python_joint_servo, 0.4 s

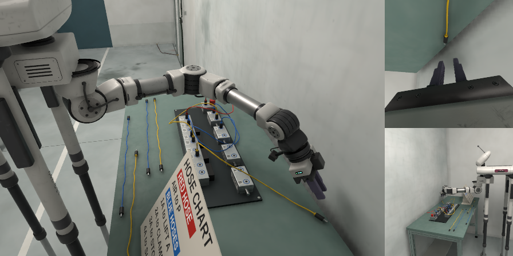R joints -21 88 93 89 109 54 149, 852 -320 105, 43 -42 -80, 69 73 -1, 23. Torso joints 683. Base. Camera 401 -722 648, 18 82 -55, 97 -23 -2
arm.servo_j([-0.362, 1.544, 1.620, 1.550, 1.905, 0.937, 2.597])
arm.gripper.move(0.023)
torso.move(0.683)
base.move(0.000, 0.000, 0.000)

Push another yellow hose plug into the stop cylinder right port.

arm.servo_j([-0.370, 1.486, 1.656, 1.540, 1.967, 0.839, 2.628])
